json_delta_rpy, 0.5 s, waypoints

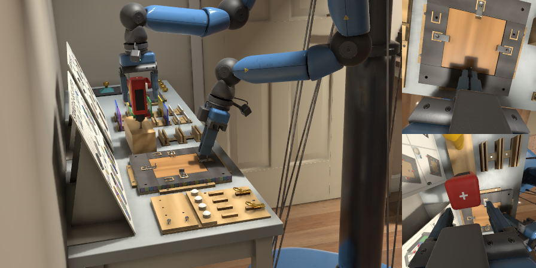R 550 -23 186, 0 0 -100, -99 -16 0, 76. L 385 107 54, 34 5 -94, 13 -99 0, 8. Base. Camera 525 1508 585, -9 -94 -33, -99 11 -5

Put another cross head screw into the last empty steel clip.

{"right": {"position": {"x": -0.7, "y": 0.1, "z": 0.3}}, "left": {"position": {"x": -0.6, "y": 0.2, "z": -2.2}, "rotation": {"roll": 0.4, "pitch": 0.2, "yaw": 0.0}, "grip": 0.00}, "base": {"forward": 0.2, "left": 0.0, "turn_left": 0.0}}
